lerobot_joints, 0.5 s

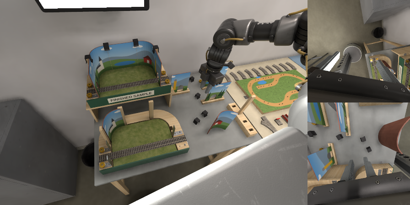R joints 100 57 -121 93 -67 5 34, 496 -474 216, 0 1 -100, -100 -3 0, 30. L joints 164 59 -134 135 -84 39 -151, 331 400 498, 0 -1 -100, 82 -57 0, 110. Torso joints 927. Base. Head -23 52. Camera 119 -30 766, 57 -24 -79, -39 -92 0
{"right_j1.pos": 100.5, "right_j2.pos": 57.5, "right_j3.pos": -120.9, "right_j4.pos": 93.5, "right_j5.pos": -67.2, "right_j6.pos": 4.7, "right_j7.pos": 33.8, "right_grip.pos": 27, "left_j1.pos": 164.0, "left_j2.pos": 58.6, "left_j3.pos": -134.3, "left_j4.pos": 135.1, "left_j5.pos": -83.9, "left_j6.pos": 39.4, "left_j7.pos": -150.5, "left_grip.pos": 100, "t1.pos": 927.2, "forward.pos": 0.0, "left.pos": 0.0, "turn_left.pos": 0.0, "pan.pos": -23.1, "tilt.pos": 52.0}

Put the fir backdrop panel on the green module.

{"right_j1.pos": 99.3, "right_j2.pos": 55.5, "right_j3.pos": -127.7, "right_j4.pos": 64.6, "right_j5.pos": -64.5, "right_j6.pos": 17.3, "right_j7.pos": 18.3, "right_grip.pos": 27, "left_j1.pos": 164.5, "left_j2.pos": 58.3, "left_j3.pos": -134.2, "left_j4.pos": 134.5, "left_j5.pos": -84.4, "left_j6.pos": 40.1, "left_j7.pos": -151.2, "left_grip.pos": 100, "t1.pos": 922.0, "forward.pos": 0.0, "left.pos": 0.0, "turn_left.pos": 0.0, "pan.pos": -23.0, "tilt.pos": 52.0}
